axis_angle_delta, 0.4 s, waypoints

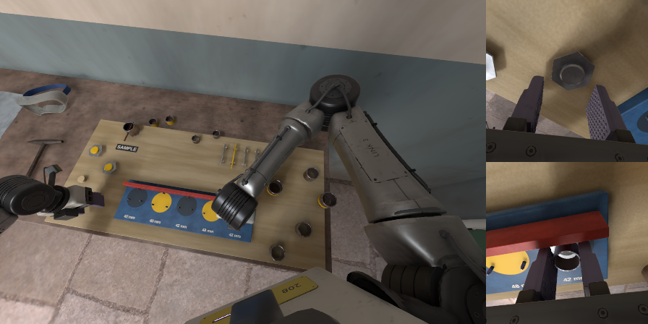R 255 -17 60, -1 -1 -100, -48 -88 1, 28. L 433 419 44, 0 0 -100, 3 -100 0, 51. Base. Head -19 69. Camera 213 -18 587, 34 -12 -93, -33 -95 0

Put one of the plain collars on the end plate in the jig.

right position: 0.0 0.0 -0.7; gripper: 0.0
left position: 0.1 0.0 -0.8; rotation: 0.25 -0.93 -0.27 0.1
base: 0.0 0.0 0.0
